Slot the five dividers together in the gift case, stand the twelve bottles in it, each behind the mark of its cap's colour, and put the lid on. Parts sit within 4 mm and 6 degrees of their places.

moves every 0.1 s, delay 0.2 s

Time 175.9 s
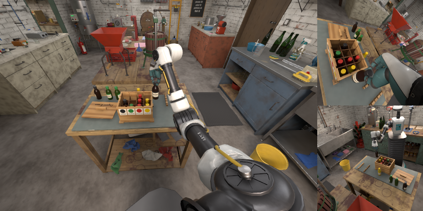C542 R499594405501600500434500575009t516529624i516562625m507545563r490542556l478542551e531595328 E465540

R441495485500496500500
R441496485501496501500
R443498485501496500500
R445500486501496500500
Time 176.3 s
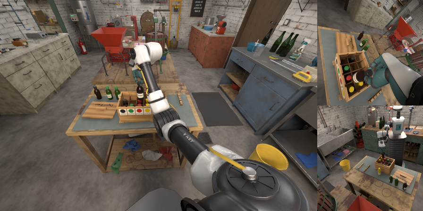C542 R472592400501600500429501571009t516529624i516562625m507545563r490542556l478542551e511593325 E465540

R451500487
R461501489
R474501492
R487502496
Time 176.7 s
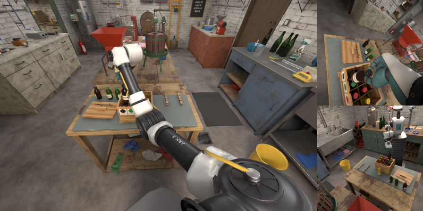C542 R453593395501600500426500568009t516529624i516562625m507545563r490542556l478542551e495589320 E465540

R495501498
hold
hold
hold
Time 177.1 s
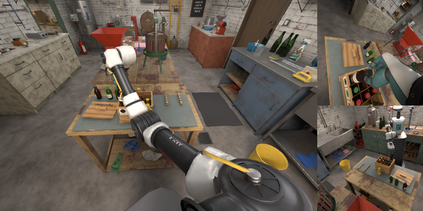C542 R446595394500600501426500568009t516529624i516562625m507545563r490542556l478542551e491588317 E465540

hold
hold
R501503499499499500500
R501510500
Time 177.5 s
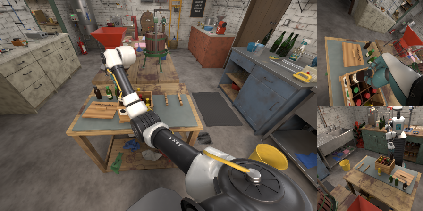C542 R446595394500600501426500568009t516529624i516562625m507545563r490542556l478542551e491588317 E465540

R500520499
R499526498
R499526497
R499524497
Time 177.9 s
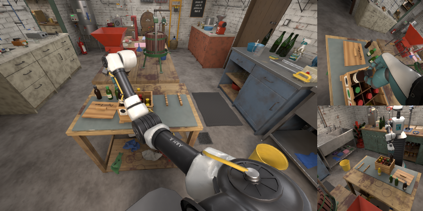C542 R446601394500600500426500567009t516529624i516562625m507545563r490542556l478542551e492590317 E465540

R499526498
R500530499
R501535499500500501500
R501537500499500501500
